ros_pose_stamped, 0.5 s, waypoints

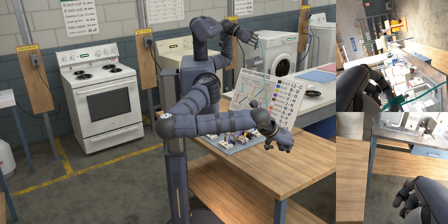R 320 -430 273, -6 34 -94, 98 17 0, 13, tips 17 27 107, 17 67 108, 7 43 74, -10 40 66, -21 40 59. L 373 244 543, 84 15 -53, -17 99 0, 1, tips 19 -35 106, 20 -56 108, 6 -45 62, -10 -43 55, -22 -42 51. Base. Camera 37 -1439 865, -11 92 -38, 99 8 -8
right_pose: {position: {x: 0.3198, y: -0.4295, z: 0.2731}, orientation: {x: -0.632, y: -0.754, z: -0.114, w: 0.134}}
right_gripper: {position: 0.0131}
right_thumb: {thumb_x: 0.0172, thumb_y: 0.0272, thumb_z: 0.1068}
right_index: {index_x: 0.0172, index_y: 0.0674, index_z: 0.1076}
right_middle: {middle_x: 0.0067, middle_y: 0.0431, middle_z: 0.0741}
right_ring: {ring_x: -0.0098, ring_y: 0.0399, ring_z: 0.0658}
right_little: {little_x: -0.0211, little_y: 0.0395, little_z: 0.0593}
left_pose: {position: {x: 0.3727, y: 0.2444, z: 0.5427}, orientation: {x: -0.074, y: 0.870, z: 0.042, w: 0.485}}
left_gripper: {position: 0.0006}
left_thumb: {thumb_x: 0.0192, thumb_y: -0.0349, thumb_z: 0.1057}
left_index: {index_x: 0.0197, index_y: -0.0559, index_z: 0.1075}
left_middle: {middle_x: 0.0064, middle_y: -0.0452, middle_z: 0.0617}
left_ring: {ring_x: -0.0100, ring_y: -0.0433, ring_z: 0.0552}
left_little: {little_x: -0.0224, little_y: -0.0422, little_z: 0.0506}
base: {forward: 0.0000, left: 0.0000, turn_left: 0.000}

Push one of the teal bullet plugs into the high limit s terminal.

right_pose: {position: {x: 0.3205, y: -0.4290, z: 0.2728}, orientation: {x: -0.632, y: -0.755, z: -0.114, w: 0.134}}
right_gripper: {position: 0.0132}
right_thumb: {thumb_x: 0.0169, thumb_y: 0.0269, thumb_z: 0.1062}
right_index: {index_x: 0.0172, index_y: 0.0673, index_z: 0.1075}
right_middle: {middle_x: 0.0066, middle_y: 0.0437, middle_z: 0.0739}
right_ring: {ring_x: -0.0098, ring_y: 0.0398, ring_z: 0.0657}
right_little: {little_x: -0.0209, little_y: 0.0396, little_z: 0.0593}
left_pose: {position: {x: 0.3728, y: 0.2446, z: 0.5426}, orientation: {x: -0.074, y: 0.870, z: 0.042, w: 0.485}}
left_gripper: {position: 0.0000}
left_thumb: {thumb_x: 0.0201, thumb_y: -0.0441, thumb_z: 0.1010}
left_index: {index_x: 0.0207, index_y: -0.0468, index_z: 0.1022}
left_middle: {middle_x: 0.0064, middle_y: -0.0459, middle_z: 0.0614}
left_ring: {ring_x: -0.0102, ring_y: -0.0439, ring_z: 0.0546}
left_little: {little_x: -0.0221, little_y: -0.0422, little_z: 0.0508}
base: {forward: 0.0001, left: 0.0000, turn_left: 0.296}
